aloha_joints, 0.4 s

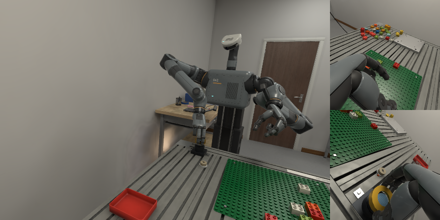R joints 102 47 -106 108 -120 42 -105, 493 20 76, -2 0 -100, 90 45 -1, 49, tips 17 14 123, 27 81 125, 6 78 124, -14 43 56. L joints -3 48 -3 141 20 -85 109, 521 295 202, 51 -45 -73, -53 -84 14, 27, tips 16 -16 123, 26 -76 125, 6 -44 75, -13 -40 66. Torso joints 774. Base. Camera 1311 361 426, -79 -56 -23, -59 81 6
[-0.049, 0.833, -0.048, 2.457, 0.349, -1.485, 1.894, 0.28, 0.016, -0.016, 0.123, 0.026, -0.076, 0.125, 0.006, -0.044, 0.075, -0.013, -0.040, 0.066, 1.773, 0.823, -1.855, 1.887, -2.086, 0.725, -1.838, 0.51, 0.017, 0.014, 0.123, 0.027, 0.081, 0.125, 0.006, 0.078, 0.124, -0.014, 0.043, 0.056, 0.774, 0.000, 0.000, 0.000]

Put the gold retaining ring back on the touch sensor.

[-0.048, 0.833, -0.048, 2.456, 0.349, -1.485, 1.894, 0.29, 0.017, -0.016, 0.123, 0.026, -0.077, 0.125, 0.006, -0.044, 0.075, -0.013, -0.040, 0.066, 1.768, 0.825, -1.857, 1.889, -2.095, 0.722, -1.834, 0.35, 0.019, 0.035, 0.120, 0.027, 0.069, 0.124, 0.006, 0.069, 0.122, -0.013, 0.043, 0.056, 0.774, 0.000, 0.000, 0.001]
